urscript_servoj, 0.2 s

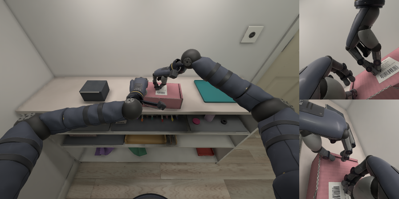R joints 76 37 -64 91 81 -64 -3, 611 -90 907, 8 9 -99, 61 78 12, 0, tips 16 44 122, 23 50 125, 6 47 124, -10 43 56, -22 42 51. L joints 72 24 -83 114 -3 -80 82, 597 -17 915, 67 -12 -74, -73 13 -68, 13, tips 15 -33 124, 23 -62 125, 6 -61 125, -10 -41 66, -21 -39 59. Torso joints 553. Base. Head -5 43. Camera 131 -6 1270, 73 -6 -68, -8 -100 0
servoj([1.3319, 0.6493, -1.1092, 1.5870, 1.4082, -1.1220, -0.0495]) # right
rq_move(255) # right
set_thumb([0.016, 0.044, 0.122]) # right
set_index([0.023, 0.050, 0.125]) # right
set_middle([0.006, 0.047, 0.124]) # right
set_ring([-0.010, 0.043, 0.056]) # right
set_little([-0.022, 0.042, 0.051]) # right
servoj([1.2537, 0.4194, -1.4443, 1.9890, -0.0579, -1.3897, 1.4233]) # left
rq_move(220) # left
set_thumb([0.015, -0.033, 0.124]) # left
set_index([0.023, -0.062, 0.125]) # left
set_middle([0.006, -0.061, 0.125]) # left
set_ring([-0.010, -0.041, 0.066]) # left
set_little([-0.021, -0.039, 0.059]) # left
set_torso([0.553])
set_base([0.000, 0.000, 0.0000])
set_head([-0.0787, 0.7465])

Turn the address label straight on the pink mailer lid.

servoj([1.3163, 0.6710, -1.1135, 1.6445, 1.3956, -1.1257, -0.0119]) # right
set_thumb([0.018, 0.054, 0.117]) # right
set_index([0.021, 0.042, 0.123]) # right
set_middle([0.005, 0.042, 0.121]) # right
servoj([1.2503, 0.4177, -1.4490, 1.9829, -0.0580, -1.3867, 1.4237]) # left
rq_move(186) # left
set_thumb([0.014, -0.020, 0.126]) # left
set_base([0.000, 0.000, -0.0005])
